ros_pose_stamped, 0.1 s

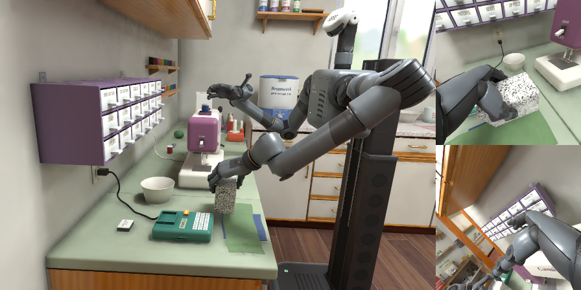R 509 -58 384, 0 99 -14, 99 3 16, 96, tips 17 -13 122, 29 106 124, 6 107 125, -18 107 121. L 484 286 114, 5 -47 -88, -100 -3 -4, 59, tips 13 -13 124, 27 -88 125, 6 -89 125, -16 -90 121. Camera 501 1168 477, 2 -97 -25, -100 -3 4
right_pose: {position: {x: 0.5095, y: -0.0576, z: 0.3840}, orientation: {x: -0.488, y: -0.578, z: -0.499, w: 0.423}}
right_gripper: {position: 0.0960}
right_thumb: {thumb_x: 0.0168, thumb_y: -0.0127, thumb_z: 0.1219}
right_index: {index_x: 0.0291, index_y: 0.1059, index_z: 0.1235}
right_middle: {middle_x: 0.0056, middle_y: 0.1070, middle_z: 0.1246}
right_ring: {ring_x: -0.0180, ring_y: 0.1068, ring_z: 0.1211}
left_pose: {position: {x: 0.4843, y: 0.2858, z: 0.1136}, orientation: {x: 0.694, y: -0.678, z: 0.188, w: 0.153}}
left_gripper: {position: 0.0590}
left_thumb: {thumb_x: 0.0126, thumb_y: -0.0133, thumb_z: 0.1236}
left_index: {index_x: 0.0273, index_y: -0.0882, index_z: 0.1249}
left_middle: {middle_x: 0.0056, middle_y: -0.0894, middle_z: 0.1254}
left_ring: {ring_x: -0.0165, ring_y: -0.0905, ring_z: 0.1215}

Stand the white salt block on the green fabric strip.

right_pose: {position: {x: 0.5075, y: -0.0578, z: 0.3847}, orientation: {x: -0.487, y: -0.578, z: -0.500, w: 0.422}}
left_pose: {position: {x: 0.4765, y: 0.2992, z: 0.1214}, orientation: {x: 0.693, y: -0.679, z: 0.190, w: 0.149}}
left_gripper: {position: 0.0444}
left_thumb: {thumb_x: 0.0192, thumb_y: -0.0452, thumb_z: 0.1168}
left_index: {index_x: 0.0263, index_y: -0.0702, index_z: 0.1239}
left_middle: {middle_x: 0.0056, middle_y: -0.0788, middle_z: 0.1241}
left_ring: {ring_x: -0.0165, ring_y: -0.0871, ring_z: 0.1215}
